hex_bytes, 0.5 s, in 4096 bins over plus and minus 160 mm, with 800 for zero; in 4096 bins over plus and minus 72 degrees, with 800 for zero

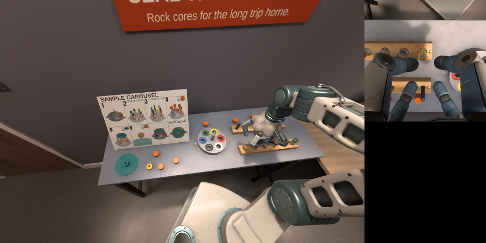R 333 560 300, 0 100 0, -79 0 61, 43, tips 0 -29 158, 33 0 158, 0 33 158, -33 0 158. Base. Head 31 55. Camera 714, 0 82 57, 100 0 0

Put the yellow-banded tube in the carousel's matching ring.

806810892800800800D0D8008507EF7C58007EF8007C57EF83B8007EF800800800800800
